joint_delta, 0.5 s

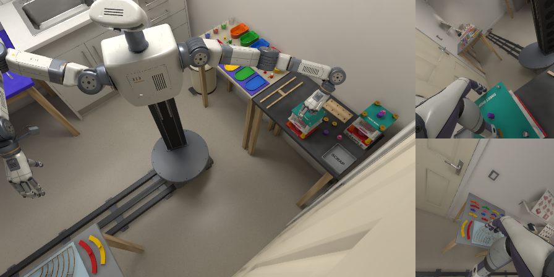R joints 41 123 -41 119 109 -46 8, 391 -487 405, 0 0 -100, 100 0 0, 96, tips 15 -12 123, 21 106 124, 4 106 125, -13 107 122, -28 104 102. L joints 10 68 15 40 92 -105 -117, 333 698 164, 6 1 -100, -34 94 -1, 85, tips 15 6 125, 24 -94 127, 6 -95 125, -10 -43 56, -22 -42 51. Torso joints 791. Base. Camera 891 60 1276, -46 9 -88, 30 95 -6

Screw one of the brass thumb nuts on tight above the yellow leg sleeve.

R500500501499500499500500 L292527725592552532678474t501479500i500492498m500519500r500503511l501503509 B500500500
